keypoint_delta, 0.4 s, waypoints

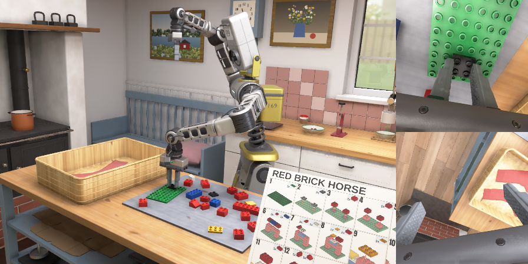R -104 82 1854, 0 100 0, 5 0 -100, 110. L -87 579 1419, -3 100 6, -89 -5 46, 24. Base. Camera 618, 1 24 97, 100 -3 0

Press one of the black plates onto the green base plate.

R500500500 L498511507528503474486499496 B500500500
